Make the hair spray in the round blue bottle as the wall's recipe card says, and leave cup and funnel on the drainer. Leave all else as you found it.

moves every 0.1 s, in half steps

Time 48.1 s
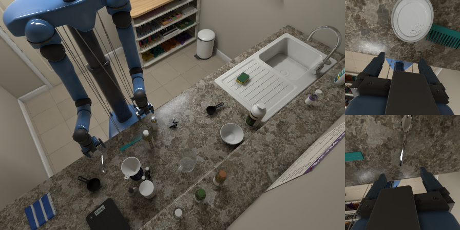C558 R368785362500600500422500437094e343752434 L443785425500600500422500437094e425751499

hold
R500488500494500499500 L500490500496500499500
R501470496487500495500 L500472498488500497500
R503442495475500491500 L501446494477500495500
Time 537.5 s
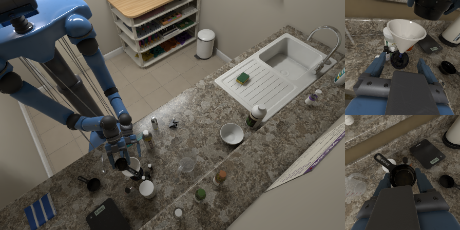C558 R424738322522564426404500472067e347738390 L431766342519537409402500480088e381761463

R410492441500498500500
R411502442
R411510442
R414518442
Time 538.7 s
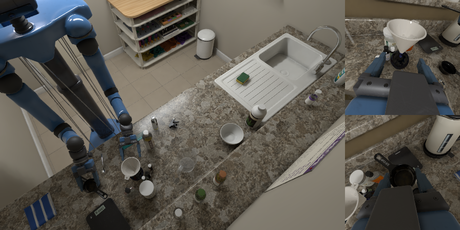C558 R389744299523564427405500470067e323751383 L431766342519537409402500480088e381761463

hold
hold
hold
hold
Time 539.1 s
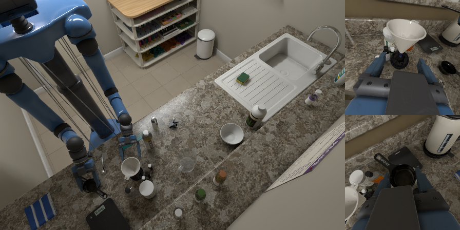C558 R389744299523564427405500470067e323751383 L431766342519537409402500480088e381761463

hold
hold
hold
hold
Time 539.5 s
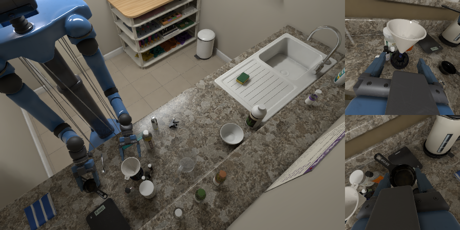C558 R389744299523564427405500470067e323751383 L431766342519537409402500480088e381761463

hold
hold
hold
hold
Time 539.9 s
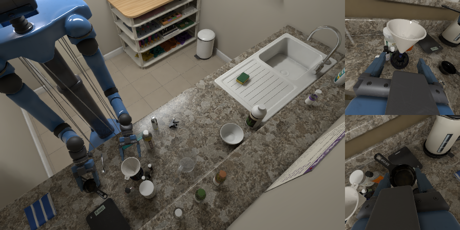C558 R389744299523564427405500470067e323751383 L431766342519537409402500480088e381761463

L502498491
L504498481
L508498466
L510498456
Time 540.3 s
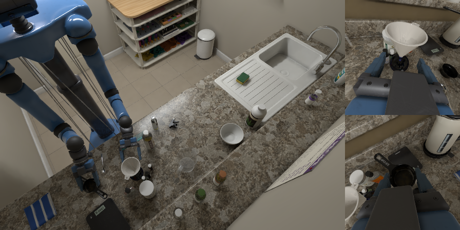C558 R389744299523564427405500470067e323751383 L432766336519537409402500480088e383761460

L511500451
L510500453
L508498462
R500498500 L506498472
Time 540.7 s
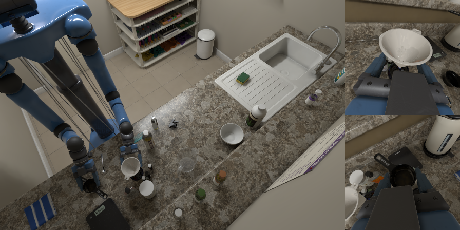C558 R389744299523564427405500470067e323751383 L434766327519537409402500480088e387758451

L503498482
L502498491
L501498496
hold
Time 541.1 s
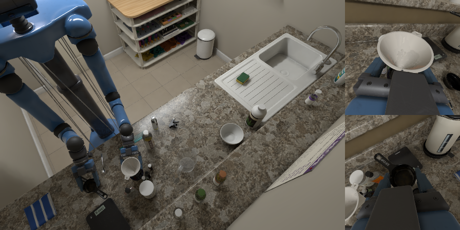C558 R389744299523564427405500470067e324751383 L435766325519537409402500480088e388757448

hold
hold
hold
hold
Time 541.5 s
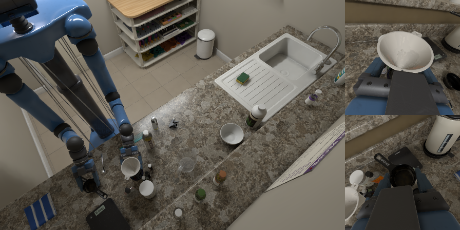C558 R389744298523564427405500470067e324751383 L435766325519537409402500480088e388757448

hold
hold
L499500502500500500497
L499500502500500500496
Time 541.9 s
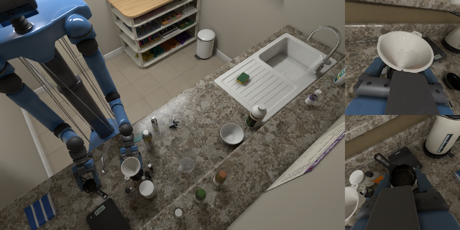C558 R389744298523564427405500470067e324751383 L435766325519537409402500480088e388757448

hold
L500498500500500500497
hold
L500498500500500500497
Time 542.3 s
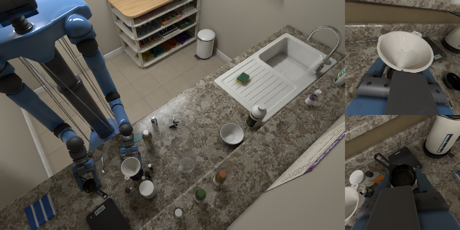C558 R389744299523564427405500470067e324751383 L435766325519537409402500480078e388757448

hold
L500500500500500500497
hold
L500500500500500500497
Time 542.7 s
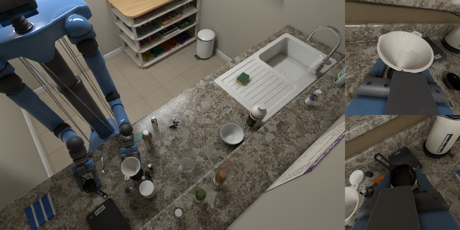C558 R389744299523564427405500470067e324751383 L435766325519537409402500480072e388757448

hold
L500498500500500500497
hold
L499500502500500500497
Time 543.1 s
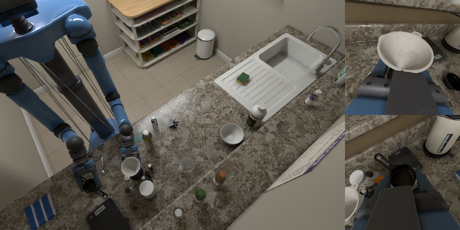C558 R389744298523564427405500470067e324751383 L435766325519537409402500480067e388757448

L499500502
L500500500500500500497
L500498500
hold
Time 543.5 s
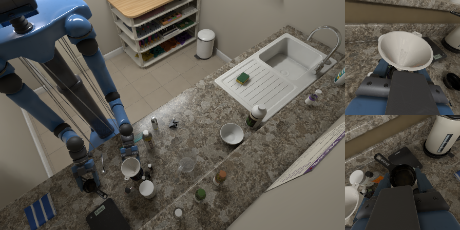C558 R389744299523564427405500470067e324751383 L435766325519538409402500480065e388757448

hold
hold
hold
hold
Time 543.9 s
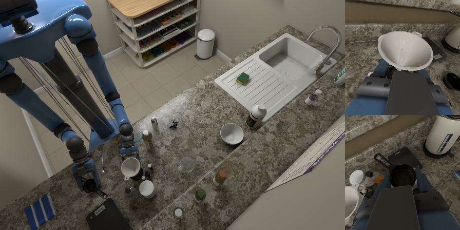C558 R389744298523564427405500470067e324751383 L435766325519538409402500480064e388757448

hold
hold
hold
hold
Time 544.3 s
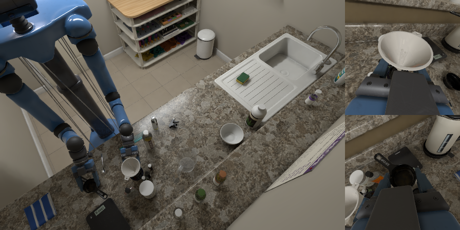C558 R389744298523564427405500470067e324751383 L435766325519538409402500480064e388757448

hold
hold
hold
hold
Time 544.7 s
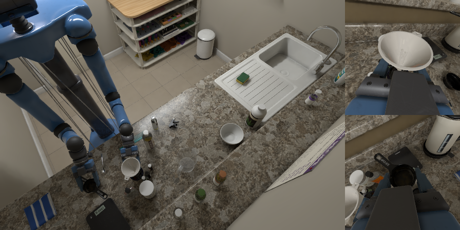C558 R389744298523564427405500470067e324751383 L435766325519538409402500480064e388757448

hold
hold
hold
hold
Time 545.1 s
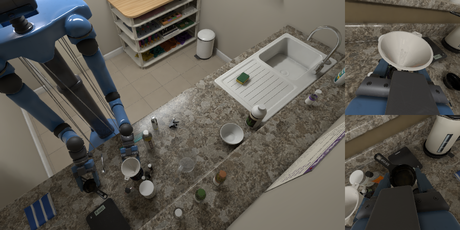C558 R389744298523564427405500470067e324751383 L435766325519538409402500480064e388757448

hold
hold
hold
hold
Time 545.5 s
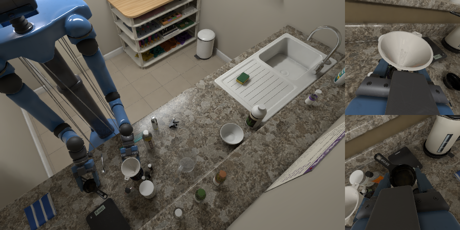C558 R389744298523564427405500470067e324751383 L435766325519538409402500480064e388757448

hold
hold
hold
R507494498500492500500 L500490500
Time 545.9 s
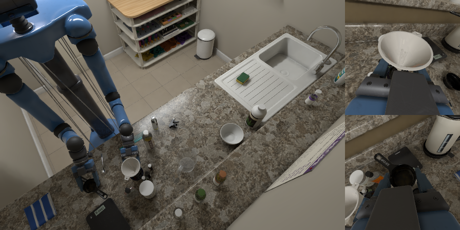C558 R389744298523564427405500469067e324751383 L435766325519538409402500480064e388757448

R515486496500480500500 L499476502
R528478493501468498500 L499458502
R534470491501456498500 L500446500
R538468488500452500500 L503436500
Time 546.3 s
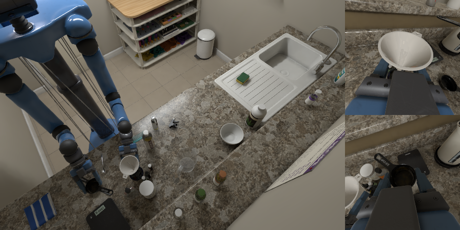C558 R396738297542564436417500445067e324749379 L435756325519538409402500480064e388757447

R537468490498454499500 L506428502
R529474494500464500500 L516414509500504500500
R518482496500476500500 L527402515500508500500
R510492500500486500500 L531396518500508500500
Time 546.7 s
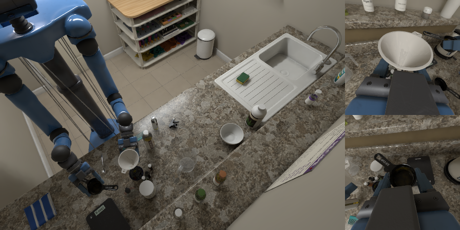C558 R401734295556564448432500427067e325745372 L439736327516538409401500483064e393754442

L531400518500508500500
L541418522500510500500
L550444527500512500500
L551478528500512500500
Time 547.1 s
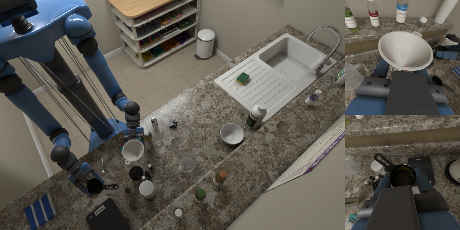C558 R401734295557564449433500426067e325745372 L448721332508538408400500491064e403748437

L544502525498512499500
L527508515
hold
hold
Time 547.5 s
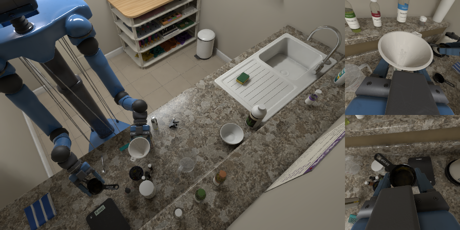C558 R402734295557564448433500426067e325745372 L453722335505537407400501495064e407747438

L497498500
hold
R500498500
hold
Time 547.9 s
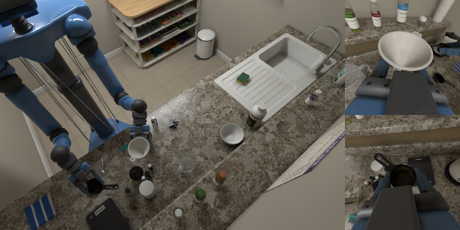C558 R401734295557564448433500426067e325745371 L453722335505537407400501495064e407747438

hold
hold
R499498502
hold
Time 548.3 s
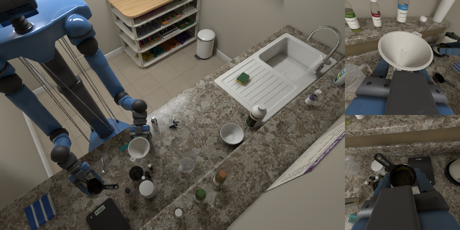C558 R401734295557564448433500426067e325745371 L453722335505537407400501495064e407747438

hold
hold
hold
R500500500
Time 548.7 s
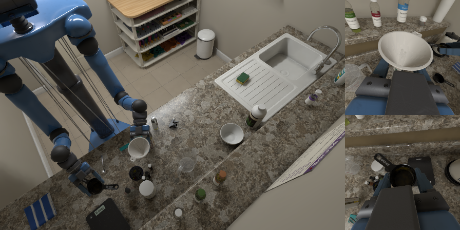C558 R402734295557564448433500426067e325745371 L453722335505537407400501495064e407747438

hold
B500501500
B500504500
B500509500
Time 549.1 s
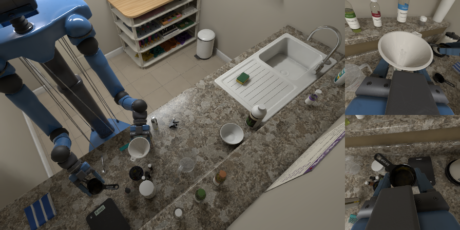C558 R402734296557564449433500426067e326745372 L454722335505537407400501495064e408747438

B500513500
B500517500
B500521500
B500525500
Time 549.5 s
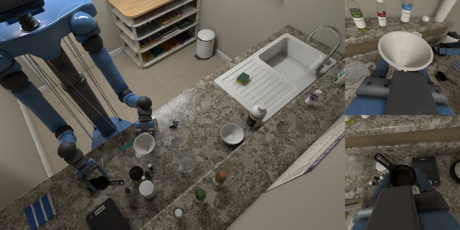C558 R409734301557564449433500426067e331745376 L460722341505537407400501495064e414747443

B500528500
B500531500
B500535501
B500539501
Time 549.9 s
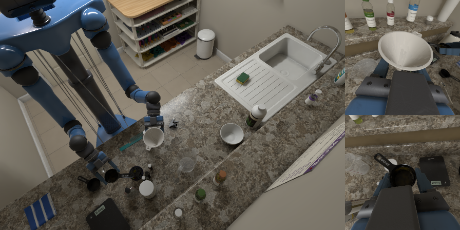C558 R420734310557564449433500426067e342745385 L472722350505537407400501495064e425747451

B500542500
B500545500
B500548500
B500551500
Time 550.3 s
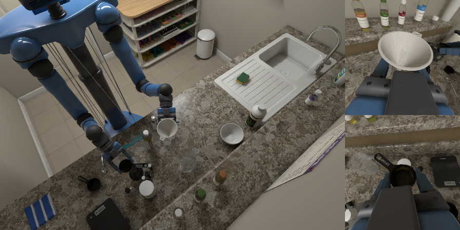C558 R437734322557564449433500426067e358745397 L488722362505537407400501495064e440747463

B500553500
B500555501
B500558501
B500560501
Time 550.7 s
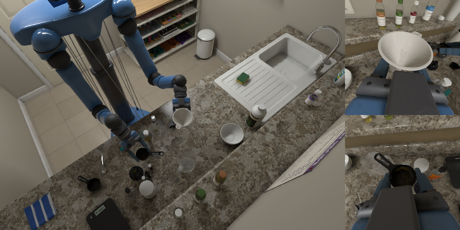C558 R457734338557564449433500426067e378745412 L508722378505537407400501495064e460747479

B500561500
B500562500
B500563500
B500564501
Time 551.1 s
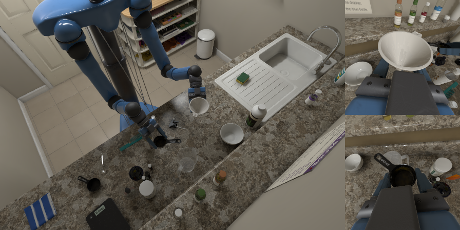C558 R479734355557564449433500426067e400745429 L531722395505537407400501495064e482747495

B500565501
B500566500
B500566500
B500566501
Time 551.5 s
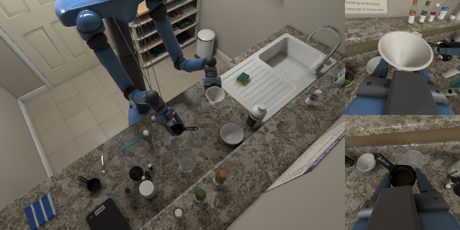C558 R503734373557564449433500426067e423745446 L554722413505537407400501494064e505747513

B500565501
B500564500
B500563500
B500562500
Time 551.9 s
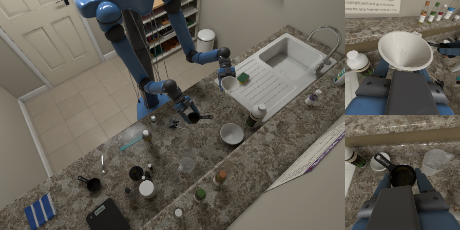C558 R525734390557564449433500425067e445745464 L577722431506537407400501494064e527747531

B500561500
B500560501
B500558501
B500556500
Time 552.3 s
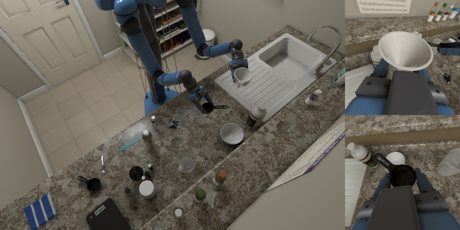C558 R546734407557564449433500425067e467745480 L598722447506537407400501494064e548747547

B500553500
B500551501
B500548500
B500545500
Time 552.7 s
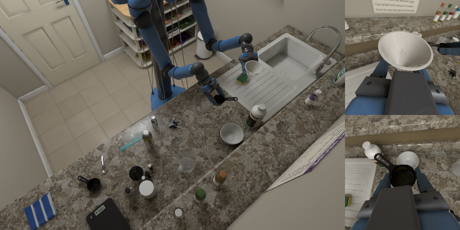C558 R564734420557564449433500425067e485745494 L615722461506537407400501494064e566747561

B500542500
B500539501
B500536500
B500532500
